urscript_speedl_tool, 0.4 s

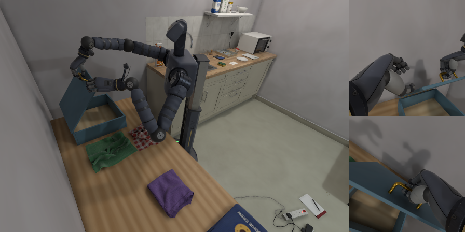R -547 517 977, 9 99 5, -78 10 -62, 0, tips 14 49 122, 21 52 125, 3 46 123, -13 46 121, -27 57 109. L -398 468 817, -71 54 44, 69 47 54, 42, tips 15 -18 124, 21 -75 125, 4 -75 125, -12 -76 122, -28 -78 109. Base. Camera 1690, 5 62 78, 100 -9 0

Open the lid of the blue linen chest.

speedl(in_tool([0.001, 0.051, -0.038, 0.03, -0.02, 0.01]), a=5) # right
rq_move(255) # right
set_thumb([0.000, 0.000, 0.000]) # right
set_index([0.000, 0.000, 0.000]) # right
set_middle([0.000, 0.000, 0.000]) # right
set_ring([0.000, 0.000, 0.000]) # right
set_little([0.000, 0.000, 0.000]) # right
speedl(in_tool([0.000, 0.000, 0.000, 0.00, 0.00, 0.00]), a=5) # left
rq_move(144) # left
set_thumb([0.000, 0.000, 0.000]) # left
set_index([0.000, 0.000, 0.000]) # left
set_middle([0.000, 0.000, 0.000]) # left
set_ring([0.000, 0.000, 0.000]) # left
set_little([0.000, 0.000, 0.000]) # left
set_base([0.000, 0.000, 0.000])
